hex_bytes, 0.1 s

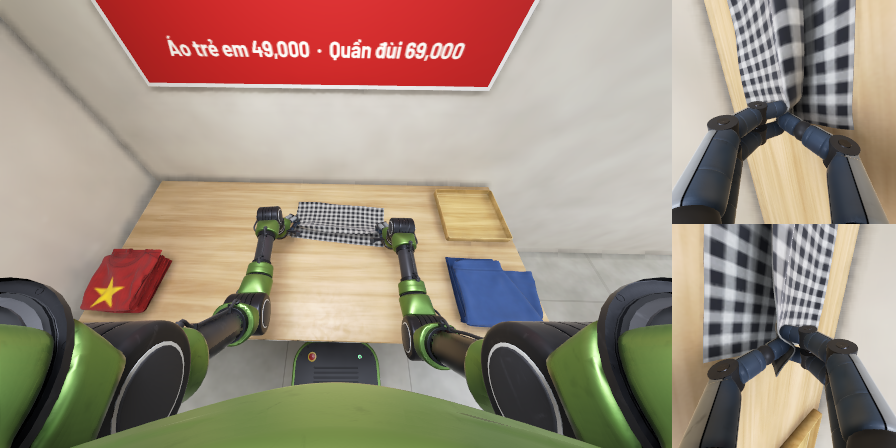R 196 863 516, -18 68 71, -17 -74 65, 0, tips 0 -3 140, 12 4 144, -12 4 143. L -186 865 555, 32 69 65, -29 73 -62, 0, tips 0 3 141, 12 -6 144, -12 -6 144. Base. Head 0 57. Camera 1719, 0 84 54, 100 0 0

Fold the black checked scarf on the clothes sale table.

8047F77F6800800800FF48008008008008008008008008008078047F3800800800FFF800800800800800800800800800800800800800800
